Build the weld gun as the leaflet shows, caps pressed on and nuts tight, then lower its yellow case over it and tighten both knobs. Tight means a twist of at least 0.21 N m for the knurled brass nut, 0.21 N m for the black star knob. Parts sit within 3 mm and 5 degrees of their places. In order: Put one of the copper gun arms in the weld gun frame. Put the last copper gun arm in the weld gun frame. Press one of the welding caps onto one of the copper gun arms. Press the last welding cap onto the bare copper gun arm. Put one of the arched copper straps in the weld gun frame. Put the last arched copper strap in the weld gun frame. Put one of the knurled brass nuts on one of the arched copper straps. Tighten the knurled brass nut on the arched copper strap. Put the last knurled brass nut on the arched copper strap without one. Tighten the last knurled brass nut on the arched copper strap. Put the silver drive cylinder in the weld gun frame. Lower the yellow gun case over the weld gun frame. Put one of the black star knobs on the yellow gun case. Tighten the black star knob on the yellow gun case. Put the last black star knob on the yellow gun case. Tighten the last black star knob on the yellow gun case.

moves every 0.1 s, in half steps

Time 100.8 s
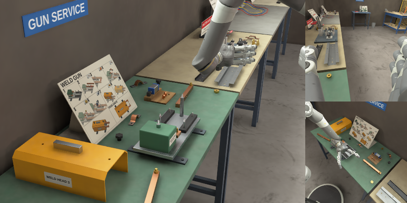C524 R594627673558507581581501442152t500408676i530590678m500590678r470590678e587532592

hold
B501500497
B502500490
B505500480
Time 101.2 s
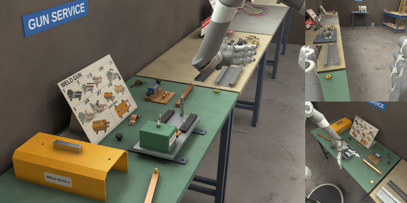C524 R595627675559507580580501440152t500408676i530590678m500590678r470590678e587532594

B507500470
R499500502 B509500461
R501500503 B512500453
B514499445
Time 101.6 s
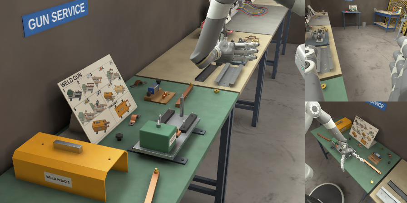C524 R602627687569507572572501431152t500408676i530590678m500590678r470590678e583532606

B515499438
B516499433
R502500501 B518499428
R502500501 B519499424
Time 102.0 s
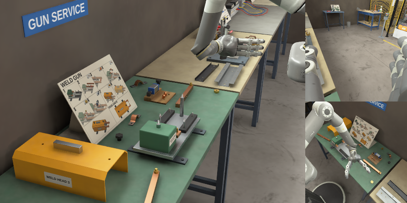C524 R615627704583507555556501417152t500408676i530590678m500590678r470590678e579532628

B519499422
B519499421
B519498421
B519498423
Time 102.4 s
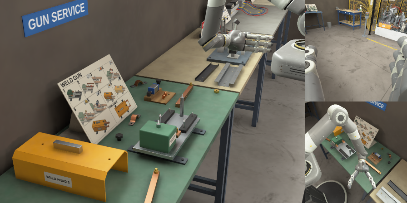C524 R635627720594507533533501406152t500408676i530590678m500590678r470590678e582532654

B518499427
B517499431
B516499435
B515499441
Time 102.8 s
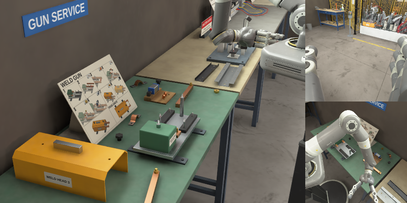C524 R654627729599507513513501401152t500408676i530590678m500590678r470590678e589532677

B513499448
B511499457
B509499466
R498500499 B506500475
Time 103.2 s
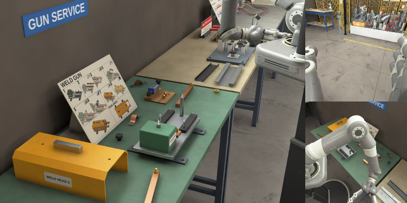C524 R666627733600507501501501400152t500408676i530590678m500590678r470590678e596532690

B503500484
R496498498 B502500494
R499498497 B505500507
B511500522
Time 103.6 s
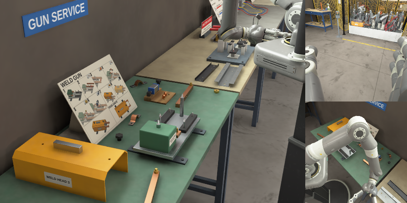C524 R666627734600507501500501400152t500408676i530590678m500590678r470590678e596532693

R497502503 B519500538
B526501551
R496500500 B531501561
B534502567
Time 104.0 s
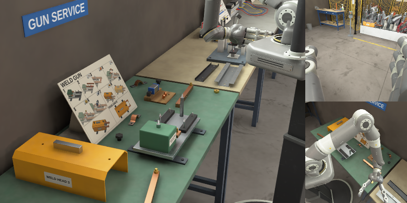C524 R638627743598507516516501401152t500408676i530590678m500590678r470590678e579532692

R498500499 B536502571
B537502570
B535502567
B531502560
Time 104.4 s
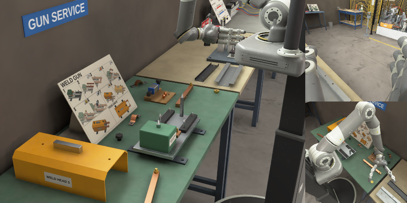C524 R605627748594507535535501406152t500408676i530590678m500590678r470590678e554532685

B525501549
R504498500 B518501535
B511501521
hold
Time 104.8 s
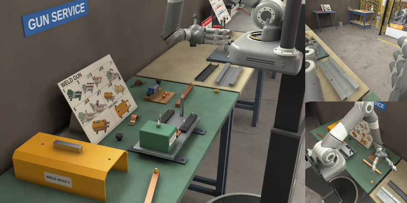C524 R585627748589507545545501411152t500408676i530590678m500590678r470590678e542532680

R506500501
hold
hold
hold
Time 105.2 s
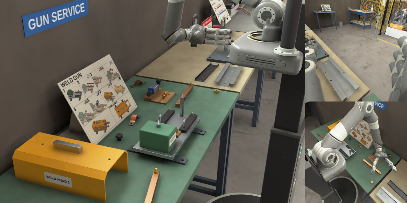C524 R586627748589507545545501411152t500408676i530590678m500590678r470590678e542532680

hold
hold
R509524491506510520500t500506500i500494500m500494500r500494500 B500500500
R516550479516520542500t500512500i500488500m500488500r500488500
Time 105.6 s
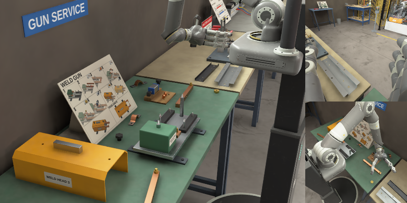C524 R587631747590515541540510409152t500411677i530587679m500587679r470587679e543531682

R516568470523530556500i500489500m500489500r500489500
R509580460526540564500t500510499i500490499m500490499r500490499
R494582458530546566500t500508499i500490499m500490499r500490499
R482580457532552562500t500507500i500489500m500489500r500489500
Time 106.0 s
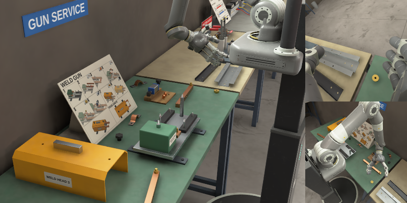C524 R587649737585549521499541409125t500423676i530572678m500572678r470572678e552526691

R468576458532556560500t500506500i500488500m500488500r500488500
R458572462531558558500t500507500i500488500m500488500r500488500
R448564468530562555500t500508500i500488500m500488500r500488500
R441560474529566552500t500508499i500488500m500488500r500488500
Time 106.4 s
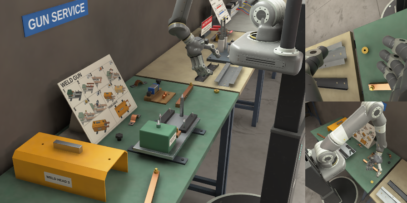C524 R577666729564577503442550436104t500431676i530558678m500558678r470558678e560522697

R435554484527568549500t500509499i500488500m500488500r500488500
R432548492525570546500t500509500i500488500m500488500r500488500
R428542501524572544500t500510500i500488500m500488500r500488500
R427536507523574541500t500511500i500488500m500488500r500488500
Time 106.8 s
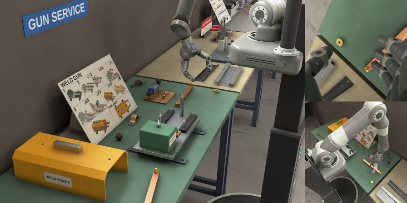C524 R561676727535594494407534488080t500441676i530544678m500544678r470544678e565522702

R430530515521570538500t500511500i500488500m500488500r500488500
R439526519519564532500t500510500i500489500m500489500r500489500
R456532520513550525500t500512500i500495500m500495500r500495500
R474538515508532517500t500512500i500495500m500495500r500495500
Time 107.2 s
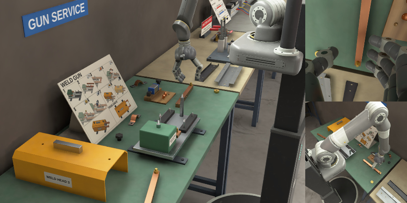C524 R548684731513599496407513533057t500453676i530533678m500533678r470533678e567524705

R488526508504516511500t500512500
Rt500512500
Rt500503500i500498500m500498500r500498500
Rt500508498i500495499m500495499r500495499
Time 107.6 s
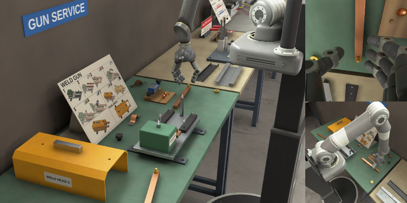C524 R547686732509600496408510537043t500463676i530530678m500530678r470530678e567525707

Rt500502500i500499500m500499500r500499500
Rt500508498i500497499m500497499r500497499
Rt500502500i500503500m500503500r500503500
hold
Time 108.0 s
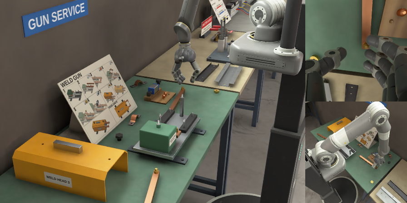C524 R547686732509600496408510537037t500468675i530529677m500529677r470529677e567525707

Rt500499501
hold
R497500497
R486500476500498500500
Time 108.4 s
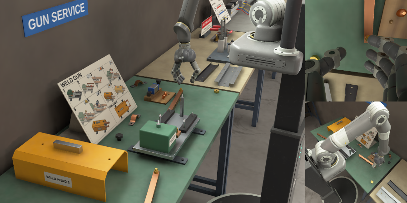C524 R547686731509600496407510537040t500467676i530531678m500531678r470531678e567525707

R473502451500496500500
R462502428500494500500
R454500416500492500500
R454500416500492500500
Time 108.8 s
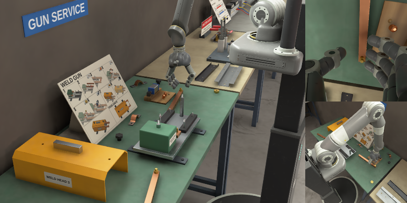C524 R539686717509600497406510533040t500467676i530531678m500531678r470531678e559524699

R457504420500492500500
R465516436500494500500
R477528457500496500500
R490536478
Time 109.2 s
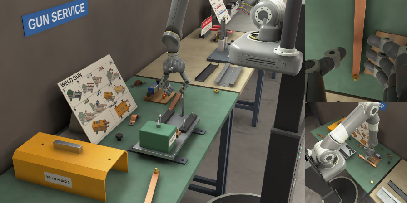C524 R531691703510600497405510528040t500467676i530531678m500531678r470531678e551526690

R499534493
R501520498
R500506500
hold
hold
